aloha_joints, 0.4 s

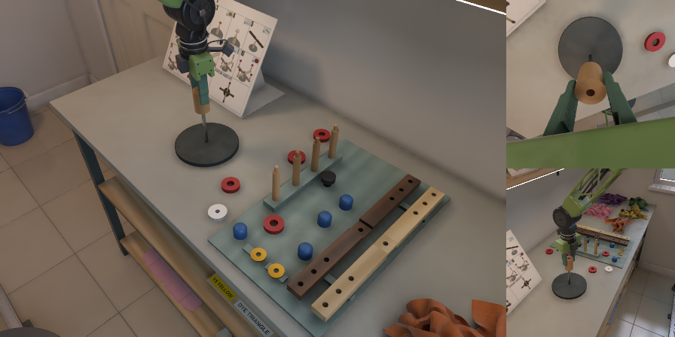R joints -17 35 107 0 38 11, 781 221 160, 0 0 -100, 12 -99 0, 39. Torso joints 666. Base. Camera 596 -678 773, 24 68 -69, 93 -35 -2
[-0.299, 0.611, 1.867, -0.008, 0.663, 0.186, 0.37, 0.666, 0.000, 0.000, 0.000]

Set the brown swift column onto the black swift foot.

[-0.299, 0.624, 1.875, -0.008, 0.641, 0.186, 0.30, 0.666, 0.000, 0.000, 0.000]
